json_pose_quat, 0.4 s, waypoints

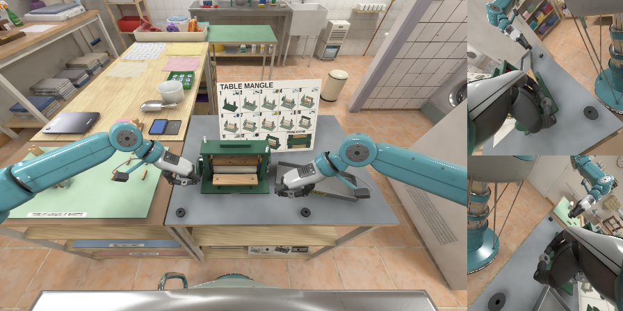R 358 -171 115, -1 1 -100, 0 100 1, 8, tips 18 30 107, 18 62 108, 6 44 63. L 401 154 113, -1 0 -100, 0 100 0, 8, tips 18 -30 106, 18 -62 108, 6 -45 63. Base. Head 0 50. Camera 116 0 595, 64 0 -77, 0 -100 0
{"right": {"position": [0.358, -0.171, 0.115], "rotation": [0.004, -0.002, -1.000, -0.004], "gripper": 0.008, "thumb": [0.018, 0.030, 0.107], "index": [0.018, 0.062, 0.108], "middle": [0.006, 0.044, 0.063]}, "left": {"position": [0.401, 0.154, 0.113], "rotation": [0.003, -0.001, -1.000, -0.001], "gripper": 0.008, "thumb": [0.018, -0.030, 0.106], "index": [0.018, -0.062, 0.108], "middle": [0.006, -0.045, 0.063]}, "base": [0.000, 0.000, 0.000], "head": [-0.001, 0.874]}

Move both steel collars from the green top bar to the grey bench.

{"right": {"position": [0.351, -0.174, 0.032], "rotation": [0.003, -0.001, -1.000, -0.004], "gripper": 0.000, "thumb": [0.018, 0.034, 0.105], "index": [0.019, 0.056, 0.105]}, "left": {"position": [0.393, 0.157, 0.031], "gripper": 0.000, "thumb": [0.018, -0.034, 0.104], "index": [0.019, -0.055, 0.105]}, "head": [-0.003, 0.874]}
